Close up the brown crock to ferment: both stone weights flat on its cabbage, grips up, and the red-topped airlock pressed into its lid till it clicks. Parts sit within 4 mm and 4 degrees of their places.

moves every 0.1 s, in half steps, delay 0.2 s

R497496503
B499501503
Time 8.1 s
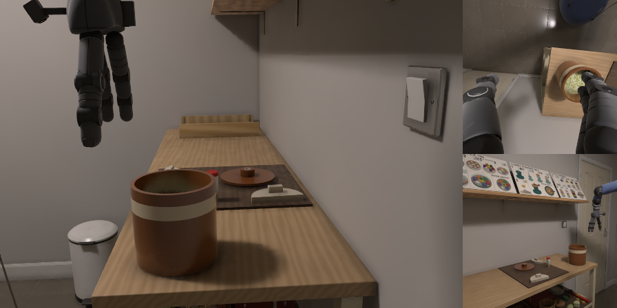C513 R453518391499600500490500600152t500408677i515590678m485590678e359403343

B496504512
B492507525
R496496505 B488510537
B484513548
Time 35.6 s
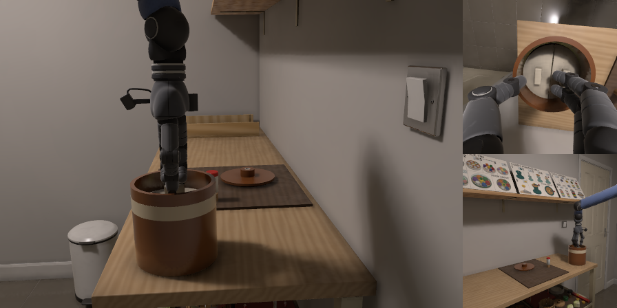C513 R470551433499600494491506599053t500460676i515536678m485535678e380425388

R521488609
R522502610503500500500
R521512609504500498500
R519514605
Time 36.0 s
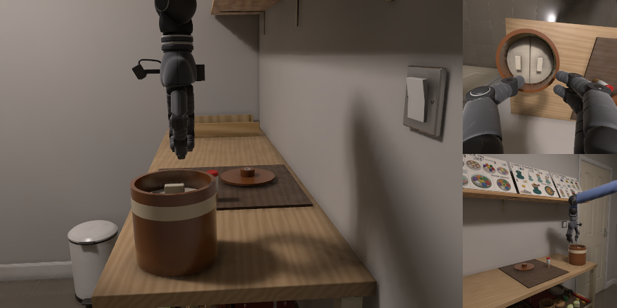C513 R473541451499600495491505599058t500459676i515539678m485539678e387422396

R517516601
R517518598505498497500e552530550
R518520596e544514556
R521524593505500497500e540488576
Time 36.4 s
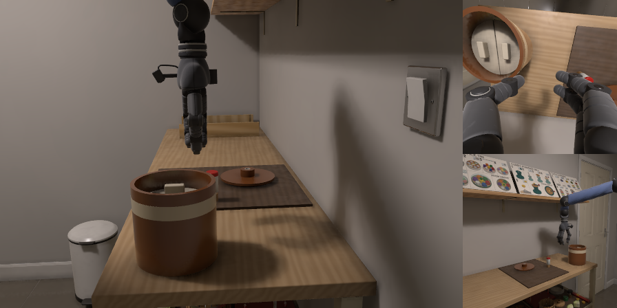C513 R478544472500600495491504599058t500459676i515539678m485539678e399425408

R521524599e540482586
R521526602505500497500e542500583
R524530604
R526530603505500497500
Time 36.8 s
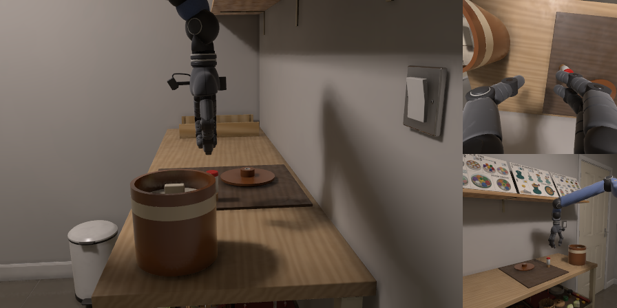C513 R483549490501600497491503600058t500459676i515540678m485539678e408423424

R527532601505500497500
R527532601507498495500
R530534601
R531534602504500495500
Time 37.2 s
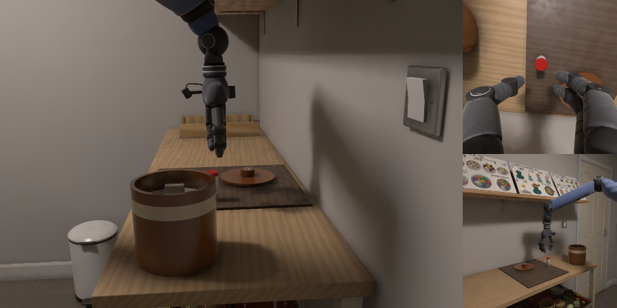C513 R489557514502600499491501600058t500459676i515540678m485539678e416425443

R535534601504500495500
R537536599505500497500
R540536592505500497500
R541534582
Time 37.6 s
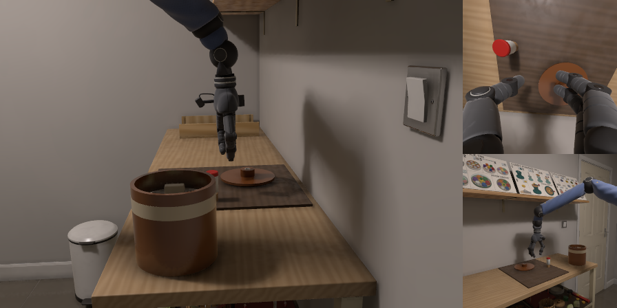C513 R496565536503600500490500600058t500459676i515540678m485539678e423429464

R538526566
R532516546503498497500
R522506524
R509500508
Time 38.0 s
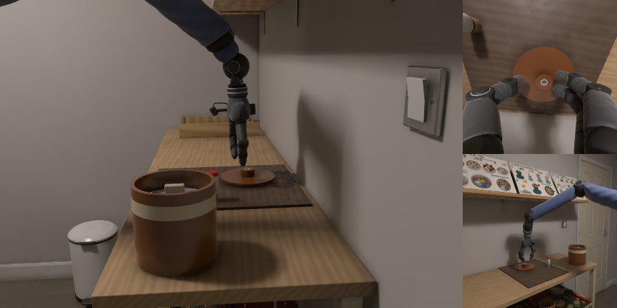C513 R505573553503600502491498600058t500459676i515540678m485539678e428436482

hold
hold
hold
hold
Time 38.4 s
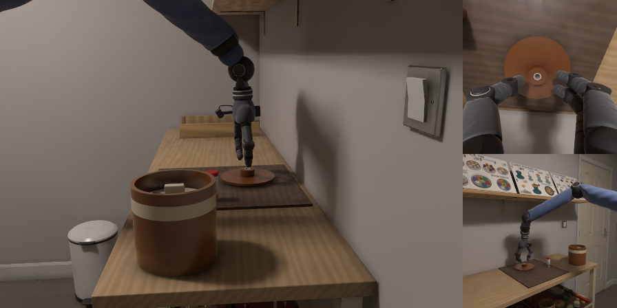C513 R508575556504600503490498599058t500459676i515540678m485539678e429439486

R500506497t500503500i500496500m500496500
R501518493t500505500i500495500m500494500
R501530490i500495500
R500532494500500497500t500505500i500494500m500494500
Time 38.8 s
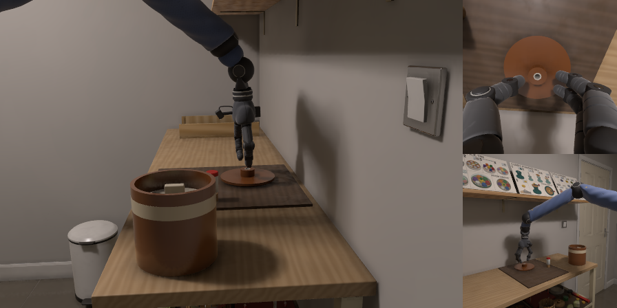C513 R509576556505600503490498599055t500460676i515538678m485538678e429439486

R497526497t500505500i500495500m500494500
R497516500t500505500i500495500m500494500
R496506499t500505500i500495500m500494500
Rt500505500i500495500m500494500
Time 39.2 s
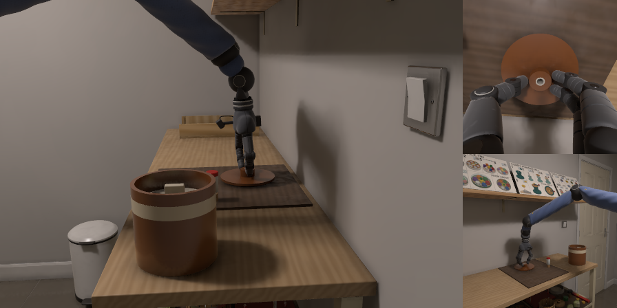C513 R509583555505600503490498599042t500467676i515531678m485530678e430442486

Rt500499500i500495500m500499500
Rt500506498i500495498m500495498
Rt500518494i500487496m500485495
Rt500529488i500479492m500477491
Rt500531487i500476491m500475491
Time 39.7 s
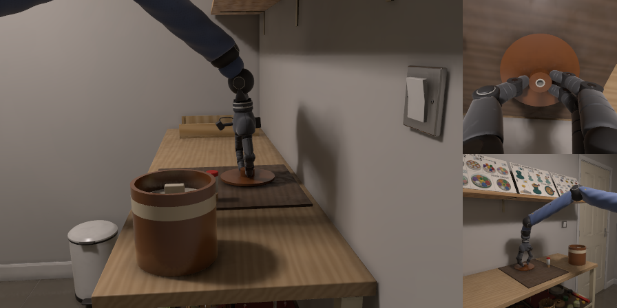C513 R509584555506600503490498599036t500469676i515527678m485527678e430443486

Rt500531487m500475491
R497494500500500500500
hold
R494492500
R487476500
R473454495
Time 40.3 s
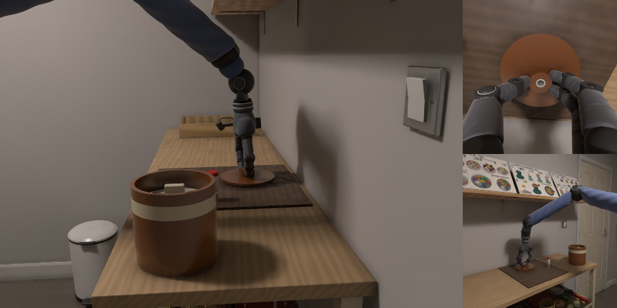C513 R509584555505600503490498600033t500471676i515527678m485526678e430443486

R450424484
R429400469
R423394448
R429400432500500500500
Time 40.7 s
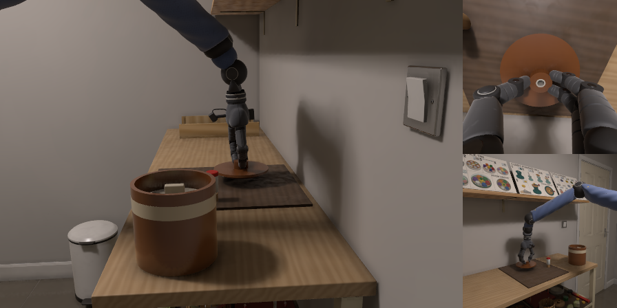C513 R502575553506600503490498599033t500471676i515527678m485526678e428437480

R442412417
R454420406498500499500
R463432401
R469438398
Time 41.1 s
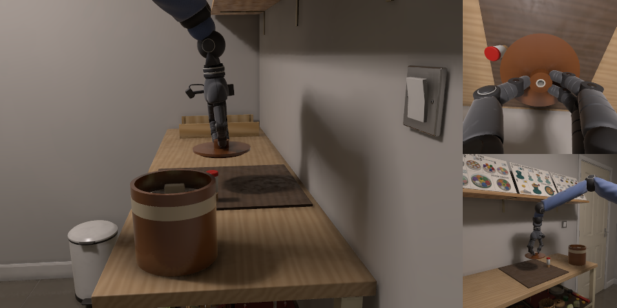C513 R489556538507600504490497599032t500472676i515527678m485526678e420425458

R474446394
R480452394
R483460394497502500500
R486464396
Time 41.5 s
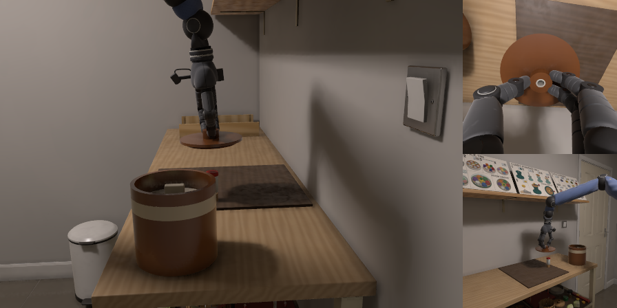C513 R482545517508600504490497599032t500472676i515527678m485526678e411421435

R487470400498500499500
R489474402
R490478400e456484453
R491480399e444440479
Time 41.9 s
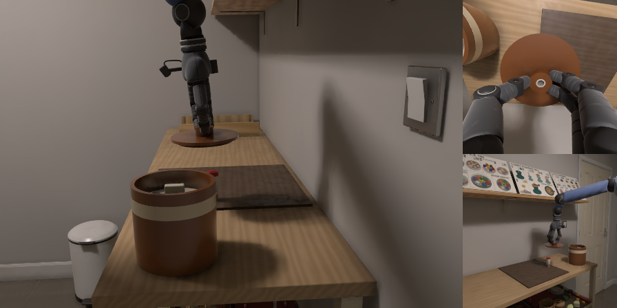C513 R480540496509600504490496599032t500472676i515527678m485526678e403424415

R491480390497500497500e433416493
R487484376e433442474
R484494364e439480451
R486504362e447500442
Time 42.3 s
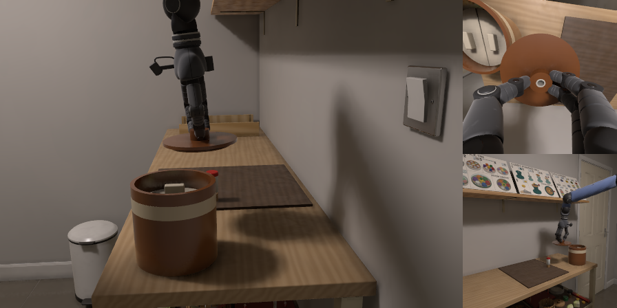C513 R478538474509599504490497599032t500472676i515527678m485526678e390415407

R483510378498502499500e458504451
R480512399e466504463
R481510429e478506476
R485506453e489506485
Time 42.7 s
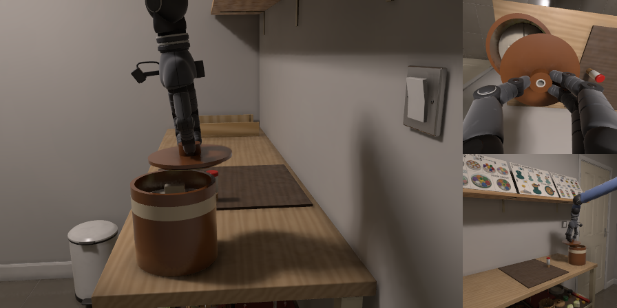C513 R475540447510599504490497599032t500472676i515527678m485526678e377412395

R491502477498500499500e498506493
Re506504500
R496494499
hold
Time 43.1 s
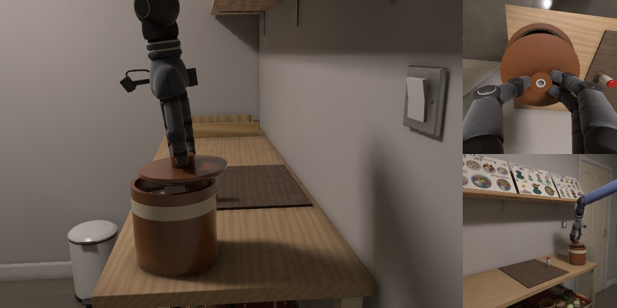C513 R473543438510599504490497599032t500472676i515527678m485526678e372412391

hold
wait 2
R494490500
hold
R497490500
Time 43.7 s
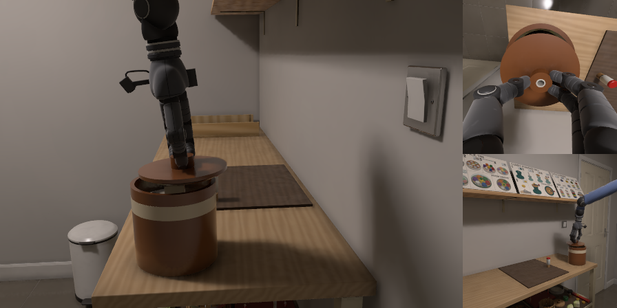C513 R473543438510599503490498600032t500472676i515527678m485526678e372412391

hold
R497492500
R493496499
R486502498501500498500
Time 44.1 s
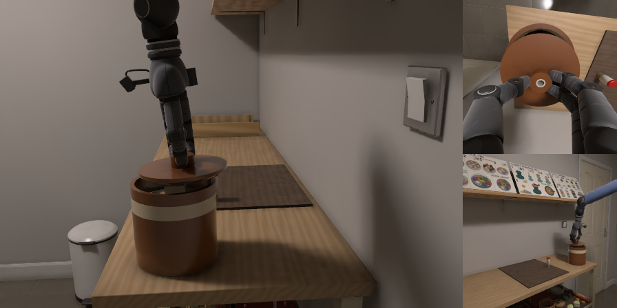C513 R473543438510599503490498600032t500472676i515527678m485526678e372412391

R481508497
R477508496
R479506498
R480500499
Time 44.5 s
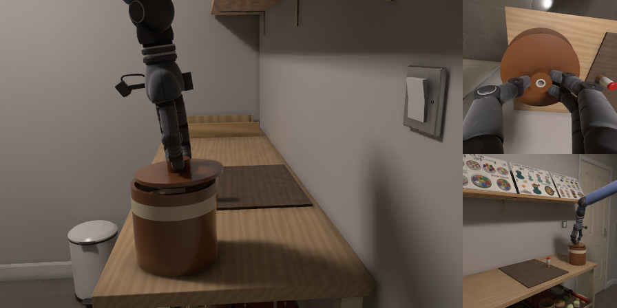C513 R471545438511599504490497599032t500472676i515527678m485526678e371412390

R484496500
R493496499499500504500
R500500500499500507500
R504504501499500507500
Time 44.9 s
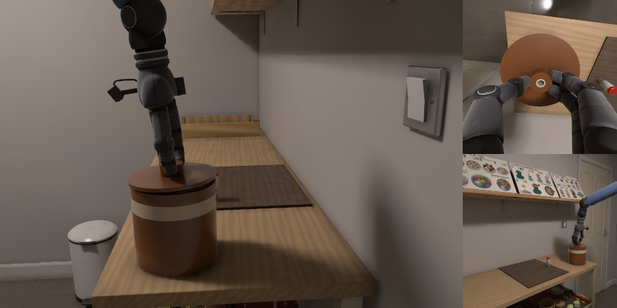C513 R468547438511599504490497599032t500472676i515527678m485526678e369412388

R502504501
R497498500500500503500
hold
hold
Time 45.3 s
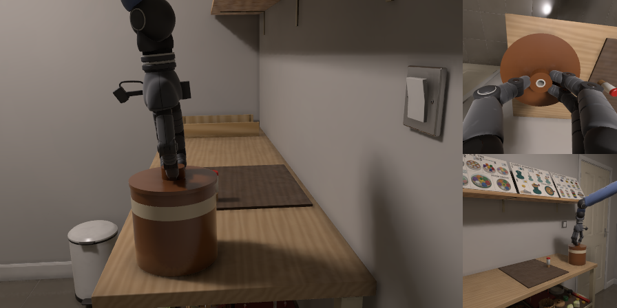C513 R469548438507600503490497599032t500471676i515527678m485526678e373413390

hold
hold
hold
hold
hold
hold
hold
hold
hold
hold
hold
hold
hold
hold
hold
Rt500529488i500476491m500474490
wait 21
R497498500t500517495i500486496m500486496
Rt500502500i500499500m500498500
R497496500t500499500i500501500m500501500
R497492500t500498500i500502500m500502500
R497476500t500497500i500503500m500503500
R498458506t500493500i500508500m500508500
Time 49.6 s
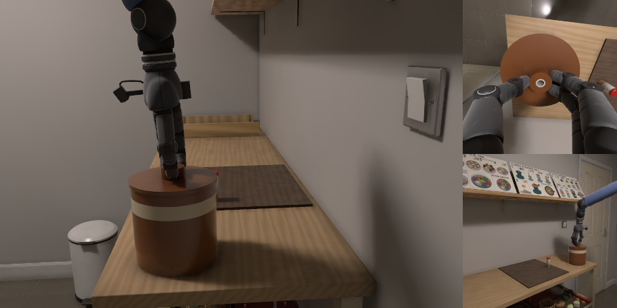C513 R469548438506600503490497599036t500470676i515528678m485528678e373414391

R500444534500498497500t500492500i500508500m500509500
R504446566t500495500
R509474591500500494500m500503500e534502528
R513504605501500490500e546520526
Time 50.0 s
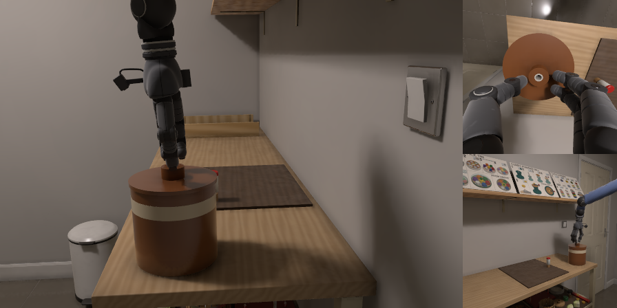C513 R469542440507600504490497599049t500463676i515535678m485535678e372411392

R512526610502500488500e553532521
R511532608503500487500e557538522
R510538606503500487500e559540526
R510540606503500487500e562542532
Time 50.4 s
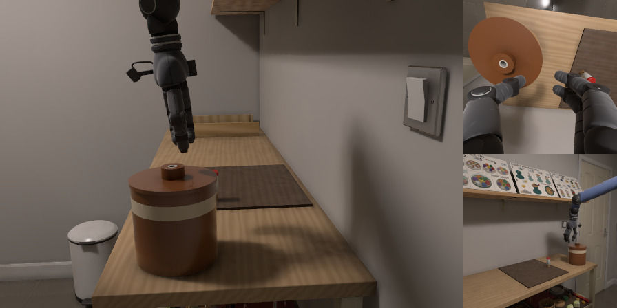C513 R472541461512599503490498599054t500461676i515537678m485538678e380412398

R510542603503500487500e563542534
R510544600503500487500
R508544590503500487500e561556530
R508542583503500487500
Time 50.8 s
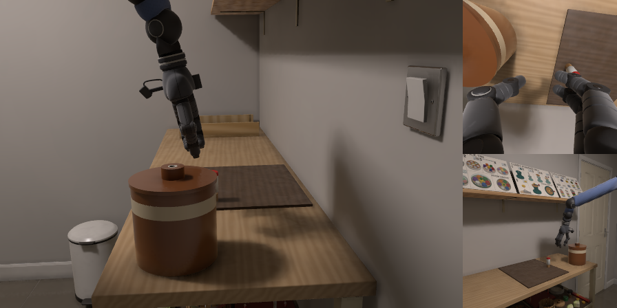C513 R476549483520598504490499599054t500461676i515537678m485538678e392419406

R506542576503498490500
R506542573502498491500
R506540568
R504532551e537534534
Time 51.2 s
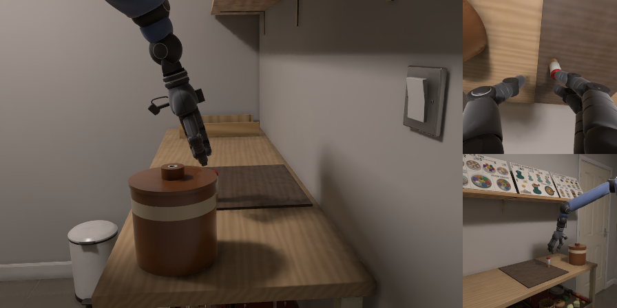C513 R478559501528596504489499599054t500461676i515538678m485538678e404426415

R501522533e527534515
R500510513
hold
R496496499501500498500
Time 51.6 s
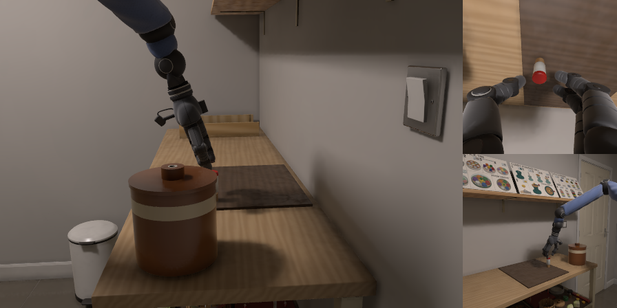C513 R480567512529595504489499599054t500461676i515538678m485538678e411430424

hold
hold
hold
hold
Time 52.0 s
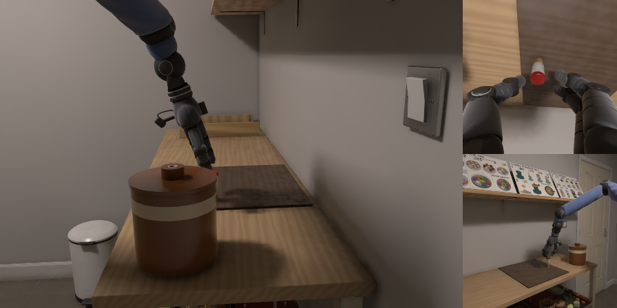C513 R480567512530595505489498599054t500461676i515538678m485538678e411431424

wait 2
R501512493t500505500i500495500m500494500
R505528488
R506542490t500505500i500495500m500494500
R507546495t500505500i500495500m500494500
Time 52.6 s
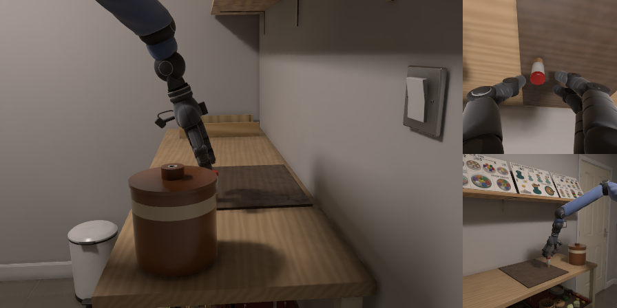C513 R480568512530595505489498599052t500462676i515537678m485537678e412431424

R506538500t500505500i500495500m500494500
R502524501t500504500i500495500m500494500
R497510500t500504500i500495500m500494500
Rt500504500i500495500m500494500
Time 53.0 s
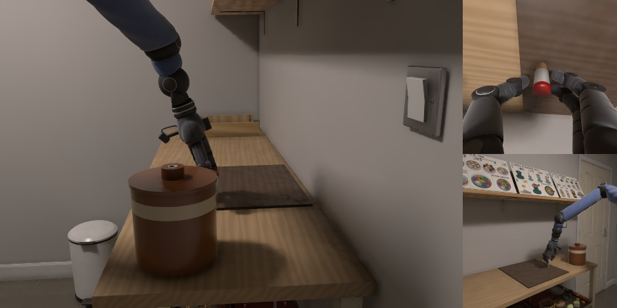C513 R482578511530595505489498599038t500469676i515530678m485529678e415436425

R497496500t500504500i500495500m500494499
Rt500504500i500495500m500494499
Rt500499500i500495500m500499499
Rt500499500i500495500
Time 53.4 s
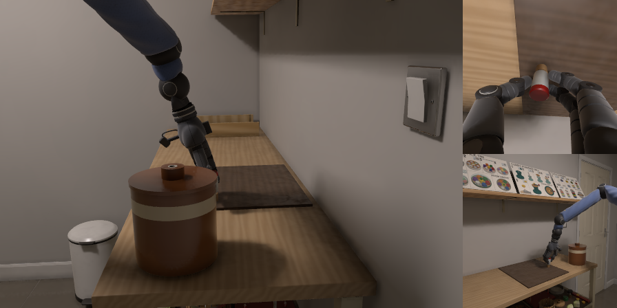C513 R483580511530595505489498599027t500474676i515524678m485523679e415437425

Ri500495500
Rt500507498i500496498m500495498
Rt500517494i500489495m500487496
Rt500526489i500482492m500480493
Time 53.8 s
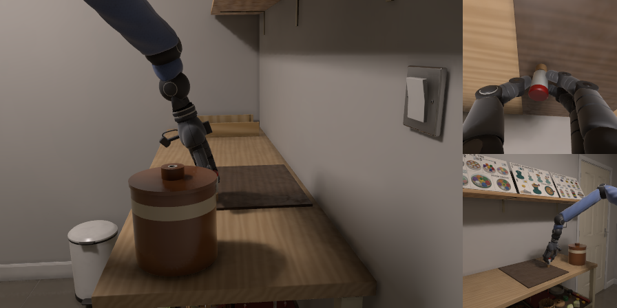C513 R483580511530595505489498599026t500473677i515520679m485522678e415437425

hold
Rt500520492i500485494m500483494
Ri500484494
hold
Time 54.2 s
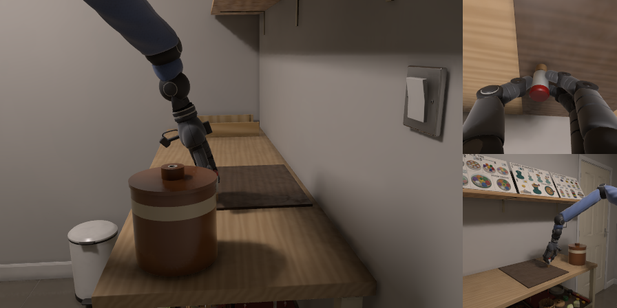C513 R483580511530595505489498599021t500476675i515519677m485521677e415437425

R497484500
R497466500
R495438493
R491414482
R490406468500502500500t500521491i500483493m500481493e461466459
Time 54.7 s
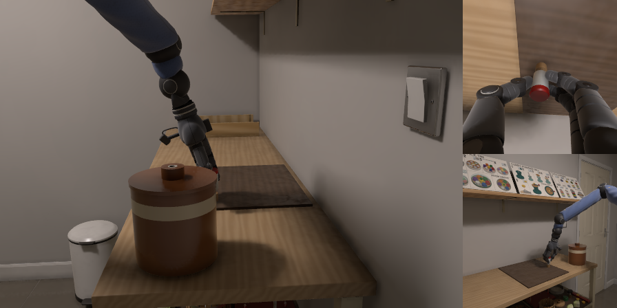C513 R483577511530595505489498599021t500476675i515519677m485521677e414436425

R488414453t500524490i500481492m500479492e451438474
R487422442497500500500t500528487i500478490m500476490e442406498
R486426430496500502500t500526489i500480492m500478492e436410493
R482428422496502502500t500523491i500482493m500481493e438442468
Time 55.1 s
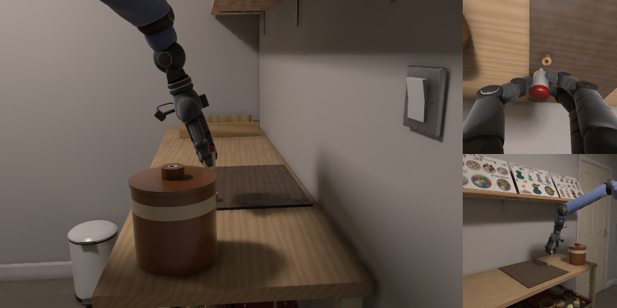C513 R481560504530595506490497599021t500476675i515519677m485521677e406427417

R480434412496502502500t500521492i500483494e439468448
R481440408t500524490i500481492m500479492e439474446
R481444405497500500500t500527488i500479491m500477491
R478448405494500500500t500528487i500478490m500476490
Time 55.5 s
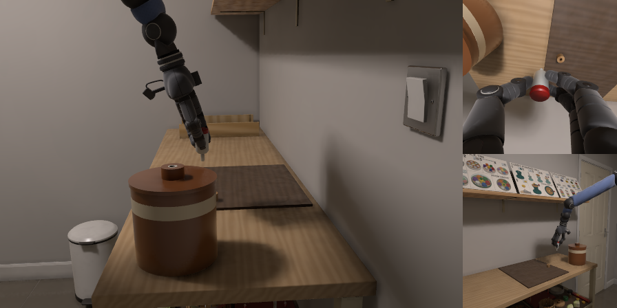C513 R478546489530595504490499600021t500476675i515519677m485521678e391412410

R476454404
R478460403494502500500e436478464
R477468397t500525489i500480491m500478491e437482466
R477474397496502502500t500521492i500483493m500482493e441490461
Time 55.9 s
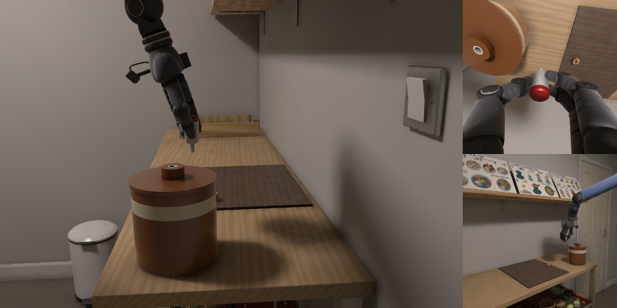C513 R474537471530595502490501599020t500477675i515519677m485521677e375406399

R479486404t500519493i500484494m500482494e453510453
R480496418i500485494m500483494e464516459
R485504440497500500500t500521491i500484493m500482493
R490504460t500520492i500485494m500483494
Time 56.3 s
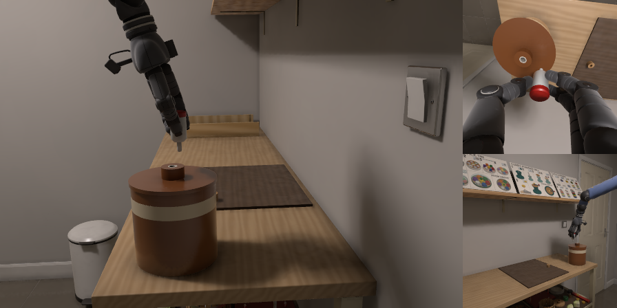C513 R469531448529596500491503600021t500476676i515519677m485521678e361404390

R493502481
hold
hold
hold
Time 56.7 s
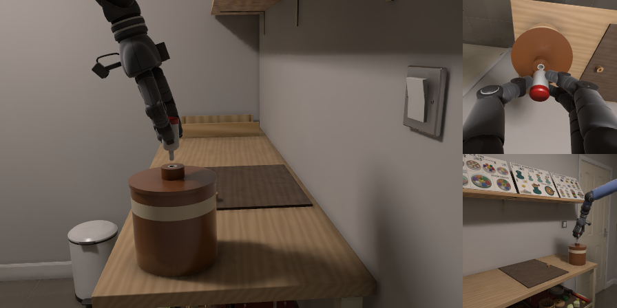C513 R467533438529596500491503600021t500476676i515519677m485521678e356405386

R500500500
R500504500499502502500
R500506500
R499508502
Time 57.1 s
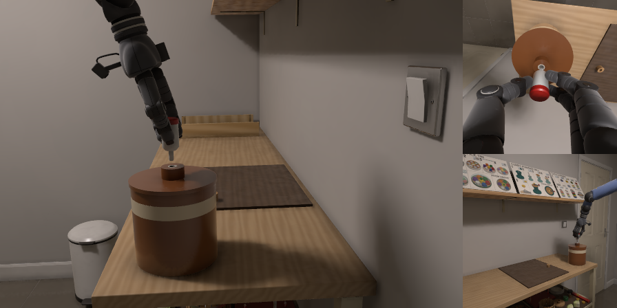C513 R467533438529596499491504600021t500476676i515519677m485521678e357405386

R497508500
R496508499
R497508500
R497508500
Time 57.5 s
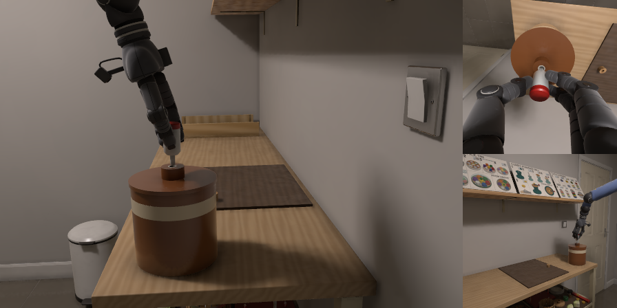C513 R468535438528596498492504600021t500476676i515519677m485521678e358405387

R497508500
R497508500
R497508500
R497508500
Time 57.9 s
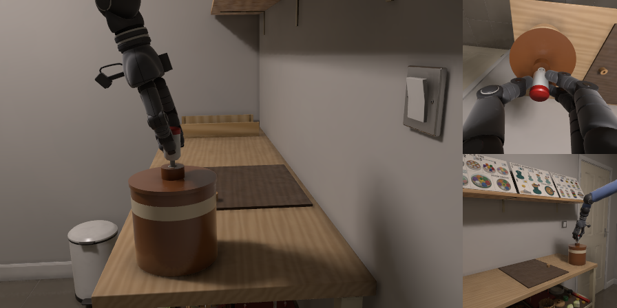C513 R468537438528596498492504600021t500476676i515519677m485521678e360407387

R496506499
R496506499
R497508500
R497510500
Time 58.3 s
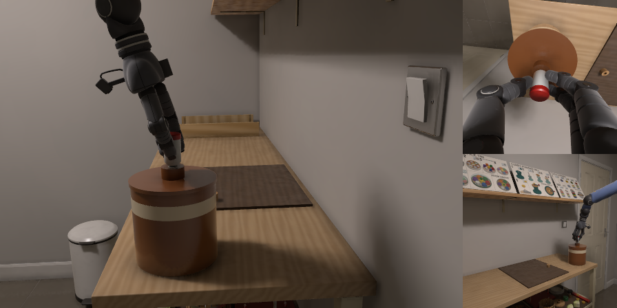C513 R468540438528596498492504600021t500476676i515519677m485521678e361408386

R497514500t500523491i500482493m500480493
R497518500t500526489i500480492m500478491
R497518500t500528487i500478491m500476490
R500498500500500500500t500529487m500477491
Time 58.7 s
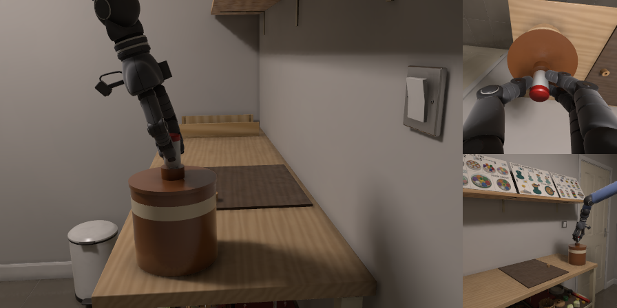C513 R468541438529596498492504600021t500476676i515518677m485520677e361408386

R499498502
hold
hold
hold
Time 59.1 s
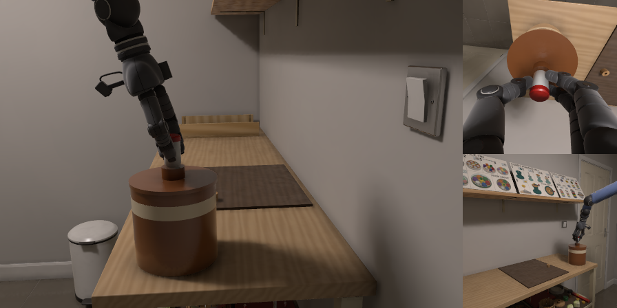C513 R468541438529596499492504600020t500476675i515518677m485520677e361409386

hold
Rt500527488i500479491m500478491
R496498502t500514495i500490496m500489496
R496494502t500499500i500500501m500500501
Rt500498500i500502500m500501500
R496490502t500498500i500503500m500503500
R494478500t500498499i500504499m500504499
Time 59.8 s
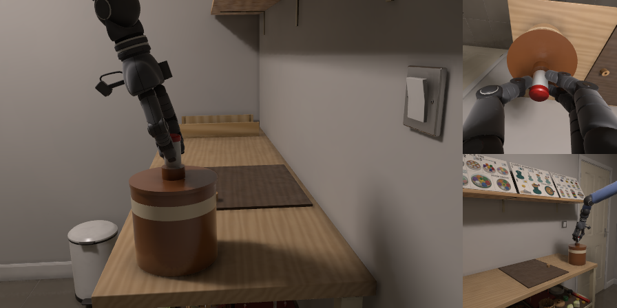C513 R468540438529596499492504600024t500474676i515519678m485521678e361408386

R492462501t500492500i500512500m500510500
R484438500t500481500i500519500m500518500
R473422501t500481501i500521501m500520501
R446430499t500489500m500514500
